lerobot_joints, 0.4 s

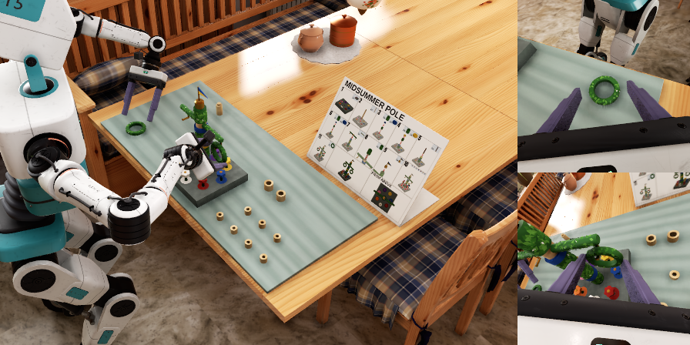R joints 111 67 -120 127 66 -26 -108, 502 -138 179, 57 57 -59, 23 -81 -54, 70. L joints 90 61 -112 80 134 -91 57, 359 302 61, -49 -51 -70, -72 69 0, 91. Torso joints 277. Base. Camera 96 -1437 1351, 29 68 -68, 92 -39 0
{"right_j1.pos": 111.2, "right_j2.pos": 67.1, "right_j3.pos": -120.0, "right_j4.pos": 126.9, "right_j5.pos": 66.0, "right_j6.pos": -26.0, "right_j7.pos": -107.7, "right_grip.pos": 55, "left_j1.pos": 90.0, "left_j2.pos": 61.1, "left_j3.pos": -112.4, "left_j4.pos": 80.3, "left_j5.pos": 134.1, "left_j6.pos": -91.2, "left_j7.pos": 57.0, "left_grip.pos": 71, "t1.pos": 276.9, "forward.pos": 0.0, "left.pos": 0.0, "turn_left.pos": 0.0}

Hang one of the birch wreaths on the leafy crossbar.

{"right_j1.pos": 111.1, "right_j2.pos": 67.0, "right_j3.pos": -120.1, "right_j4.pos": 126.8, "right_j5.pos": 66.0, "right_j6.pos": -26.0, "right_j7.pos": -107.8, "right_grip.pos": 71, "left_j1.pos": 88.9, "left_j2.pos": 61.2, "left_j3.pos": -112.4, "left_j4.pos": 81.4, "left_j5.pos": 133.7, "left_j6.pos": -89.5, "left_j7.pos": 57.1, "left_grip.pos": 71, "t1.pos": 276.9, "forward.pos": 0.0, "left.pos": 0.0, "turn_left.pos": 0.0}
